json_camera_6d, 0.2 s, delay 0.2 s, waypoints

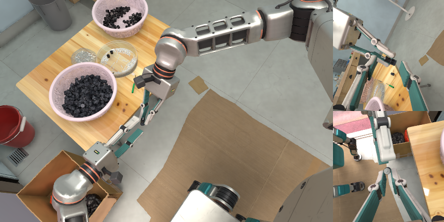R -70 22 742, -33 73 59, -79 -56 25, 13. L -101 56 721, 59 -61 52, 7 69 72, 53. Camera 1383, 0 -40 -92
{"right": {"position": [-0.070, 0.022, 0.742], "rotation": [-0.511, 0.389, -0.766, -0.793, -0.558, 0.246], "gripper": 0.013}, "left": {"position": [-0.101, 0.056, 0.721], "rotation": [0.803, 0.391, -0.450, 0.072, 0.685, 0.725], "gripper": 0.053}}

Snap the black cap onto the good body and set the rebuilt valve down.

{"right": {"position": [-0.070, 0.021, 0.741], "rotation": [-0.513, 0.388, -0.766, -0.792, -0.558, 0.249], "gripper": 0.000}, "left": {"position": [-0.099, 0.054, 0.721], "rotation": [0.793, 0.556, -0.249, -0.133, 0.556, 0.820], "gripper": 0.053}}
